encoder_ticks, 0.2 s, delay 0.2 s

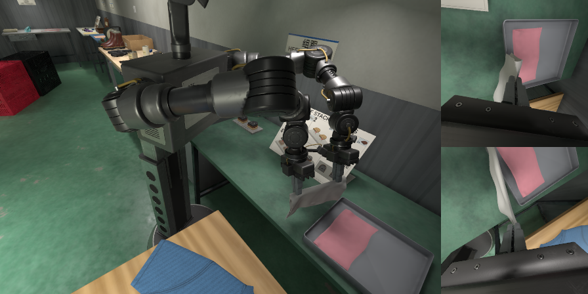R joints 110 -6 -119 97 -66 1 -41, 531 -16 197, 28 -9 -96, 74 -61 28, 2. L joints 101 20 -112 85 -56 3 30, 642 124 196, 25 -20 -95, 75 -57 32, 2. Torso joints 784. Base. Camera 542 -573 723, -40 70 -59, 86 51 3
3298,1980,693,3146,1301,2063,1586,2,3196,2273,774,3012,1412,2084,2384,2,784,0,0,2048

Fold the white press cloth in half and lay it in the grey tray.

3252,1990,632,2927,1386,2009,1263,5,3150,2246,777,2844,1495,2028,2393,4,785,0,0,2048
